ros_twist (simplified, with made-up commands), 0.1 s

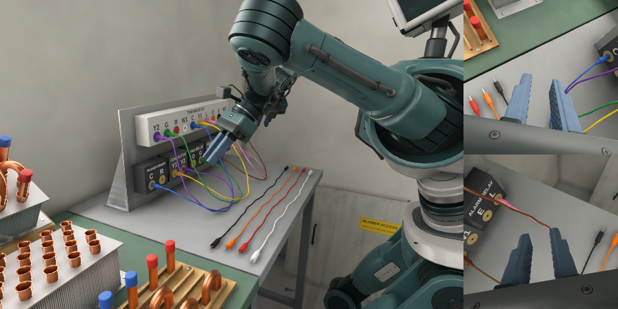R 492 -183 1045, 42 -49 -76, -76 -65 0, 22. L 459 237 1037, 42 50 -76, 76 -65 -1, 22. Base. Camera 118 815 1253, 42 -86 -30, -89 -45 2

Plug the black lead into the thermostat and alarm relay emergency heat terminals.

right_twist: {linear: {x: -0.081, y: -0.105, z: -0.131}, angular: {x: 0.07, y: 0.05, z: -0.70}}
right_gripper: {position: 0.022}
left_twist: {linear: {x: -0.048, y: 0.068, z: -0.106}, angular: {x: -0.04, y: 0.04, z: 0.74}}
left_gripper: {position: 0.022}
cmd_vel: {linear: {x: 0.000, y: 0.000}, angular: {z: 0.00}}
